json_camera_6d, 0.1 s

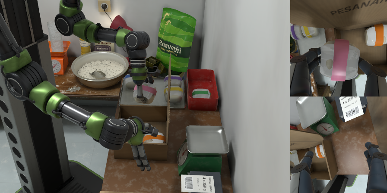R 14 177 1291, 41 56 72, -21 82 -53, 126, tips 0 -75 146, 12 74 147, -12 74 147. L 5 -17 1556, 23 65 73, -25 76 -60, 65, tips 0 41 145, 12 -41 147, -12 -40 146. Base. Camera 1098, 0 -80 -60
{"right": {"position": [0.014, 0.177, 1.291], "rotation": [0.890, -0.066, -0.451, -0.205, 0.825, -0.527], "gripper": 0.126, "thumb": [0.000, -0.075, 0.146], "index": [0.012, 0.074, 0.147], "middle": [-0.012, 0.074, 0.147]}, "left": {"position": [0.005, -0.017, 1.556], "rotation": [0.939, 0.044, -0.340, -0.252, 0.761, -0.597], "gripper": 0.065, "thumb": [0.000, 0.041, 0.145], "index": [0.012, -0.041, 0.147], "middle": [-0.012, -0.040, 0.146]}, "base": [0.000, 0.000, 0.000]}

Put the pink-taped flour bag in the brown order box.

{"right": {"position": [0.014, 0.177, 1.291], "rotation": [0.890, -0.067, -0.451, -0.205, 0.825, -0.526], "gripper": 0.126, "thumb": [0.000, -0.075, 0.146], "index": [0.012, 0.074, 0.147], "middle": [-0.012, 0.074, 0.147]}, "left": {"position": [0.017, 0.040, 1.551], "rotation": [0.925, -0.180, -0.333, -0.098, 0.737, -0.669], "gripper": 0.050, "thumb": [0.000, 0.031, 0.144], "index": [0.012, -0.034, 0.147], "middle": [-0.012, -0.032, 0.146]}, "base": [0.000, 0.000, 0.000]}
